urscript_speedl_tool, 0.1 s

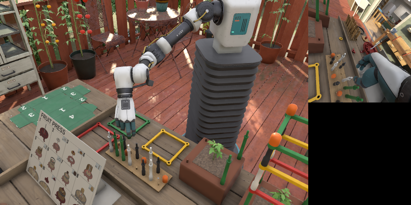R -91 643 683, 1 100 -1, 9 -1 -100, 27, tips 15 26 125, 24 68 126, 6 68 125, -10 40 66, -21 39 59. Base. Camera 869, 0 59 81, 100 0 0

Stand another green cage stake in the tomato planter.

speedl(in_tool([-0.124, -0.079, 0.107, 0.02, -0.07, -0.01]), a=5)
rq_move(183)
set_thumb([0.000, 0.000, 0.000])
set_index([0.000, 0.000, 0.000])
set_middle([0.000, 0.000, 0.000])
set_ring([0.000, 0.000, 0.000])
set_little([0.000, 0.000, 0.000])
set_base([0.000, 0.000, 0.00])
